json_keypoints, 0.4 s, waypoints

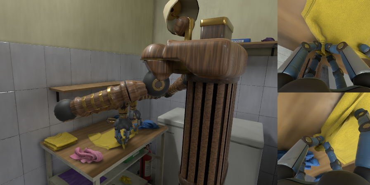R 504 -146 43, 0 -8 -100, 100 0 0, 2, tips 0 -13 181, 116 0 177, 0 9 181, -116 0 177. L 431 73 41, -1 0 -100, 98 -22 -1, 8, tips 0 14 179, 16 0 180, 0 -13 181, -15 -1 179. Base. Camera -290 898 592, 57 -80 -17, -81 -59 3
{"right": {"points": [504.0, -137.4, 162.7, 493.1, -146.5, 43.0, 515.4, -146.5, 43.1], "thumb": [0.0, -13.2, 180.6], "index": [115.9, 0.0, 176.5], "middle": [-0.4, 8.7, 181.0], "ring": [-115.8, 0.2, 177.0]}, "left": {"points": [431.5, 73.2, 161.1, 444.5, 70.4, 41.0, 417.1, 76.6, 41.2], "thumb": [0.0, 14.5, 179.0], "index": [16.5, -0.2, 179.7], "middle": [0.0, -13.2, 180.6], "ring": [-15.0, -0.5, 178.7]}, "base": [0.0, 0.0, 0.000]}

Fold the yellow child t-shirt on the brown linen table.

{"right": {"points": [508.0, -139.5, 170.7, 498.2, -148.6, 51.0, 518.2, -148.5, 51.1], "thumb": [0.0, -1.7, 174.0], "index": [115.5, 0.1, 176.7], "middle": [0.5, -6.5, 172.6], "ring": [-116.0, 0.2, 176.3]}, "left": {"points": [438.6, 73.5, 171.1, 447.9, 71.5, 51.0, 428.0, 76.0, 51.1], "thumb": [0.0, 6.3, 174.5], "index": [3.7, -0.1, 172.5], "middle": [0.2, 2.0, 172.4], "ring": [-4.3, -0.3, 172.9]}, "base": [0.1, 0.3, 0.001]}
